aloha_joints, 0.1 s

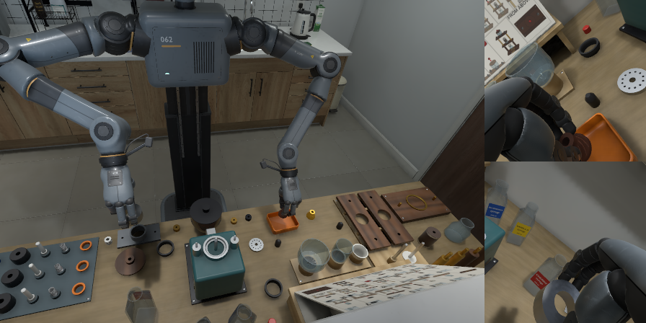R joints 48 80 -73 128 31 -56 80, 537 -211 294, 0 0 -100, 100 2 0, 51, tips 17 13 123, 27 80 124, 6 80 125, -14 43 56. L joints 30 75 -87 105 -9 -35 106, 466 301 93, 1 1 -100, -100 -2 -1, 14, tips 17 -32 124, 25 -62 125, 6 -62 125, -14 -43 56. Torso joints 812. Base. Camera 1033 -77 915, -70 23 -68, 24 97 8
[0.518, 1.316, -1.512, 1.839, -0.165, -0.605, 1.852, 0.14, 0.017, -0.032, 0.124, 0.025, -0.062, 0.125, 0.006, -0.062, 0.125, -0.014, -0.043, 0.056, 0.844, 1.397, -1.282, 2.232, 0.546, -0.980, 1.389, 0.53, 0.017, 0.013, 0.123, 0.027, 0.080, 0.124, 0.006, 0.080, 0.125, -0.014, 0.043, 0.056, 0.812, 0.000, 0.000, 0.000]

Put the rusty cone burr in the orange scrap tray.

[0.510, 1.302, -1.507, 1.815, -0.175, -0.595, 1.857, 0.00, 0.018, -0.043, 0.120, 0.025, -0.057, 0.123, 0.006, -0.055, 0.122, -0.013, -0.043, 0.056, 0.846, 1.400, -1.280, 2.235, 0.548, -0.982, 1.389, 0.38, 0.019, 0.034, 0.120, 0.026, 0.071, 0.123, 0.006, 0.070, 0.122, -0.013, 0.043, 0.056, 0.812, 0.000, 0.000, 0.000]
